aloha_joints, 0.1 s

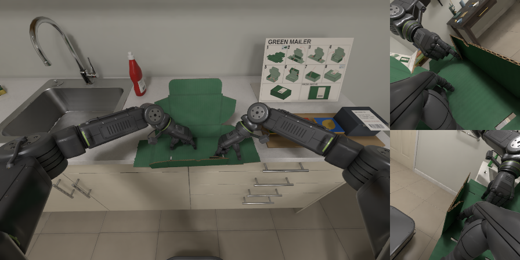R joints 63 42 -76 87 109 -72 -50, 458 -117 930, -27 -1 -96, -2 100 0, 60, tips 13 -11 103, 13 88 104, 6 37 62, -9 34 55, -18 33 50. L joints 68 33 -84 85 99 -54 -47, 512 42 922, 1 -2 -100, -2 100 -2, 58, tips 14 10 103, 13 -83 105, 5 -37 62, -9 -33 55, -18 -32 51. Torso joints 780. Base. Head 0 48. Camera 128 -1 1449, 67 0 -74, 0 -100 0
[1.189, 0.579, -1.459, 1.492, 1.728, -0.937, -0.821, 0.72, 0.014, 0.010, 0.103, 0.013, -0.083, 0.105, 0.005, -0.037, 0.062, -0.009, -0.033, 0.055, -0.018, -0.032, 0.051, 1.094, 0.726, -1.320, 1.521, 1.896, -1.252, -0.878, 0.75, 0.013, -0.011, 0.103, 0.013, 0.088, 0.104, 0.006, 0.037, 0.062, -0.009, 0.034, 0.055, -0.018, 0.033, 0.050, 0.780, 0.000, 0.000, 0.000, 0.000, 0.832]

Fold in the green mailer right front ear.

[1.168, 0.572, -1.469, 1.472, 1.720, -0.922, -0.835, 0.53, 0.017, 0.006, 0.103, 0.014, -0.076, 0.107, 0.005, -0.037, 0.062, -0.009, -0.034, 0.055, -0.017, -0.032, 0.051, 1.091, 0.765, -1.286, 1.498, 1.886, -1.217, -0.935, 0.75, 0.013, -0.010, 0.103, 0.013, 0.091, 0.103, 0.006, 0.037, 0.062, -0.008, 0.034, 0.055, -0.018, 0.033, 0.051, 0.778, 0.000, 0.000, 0.000, 0.000, 0.832]
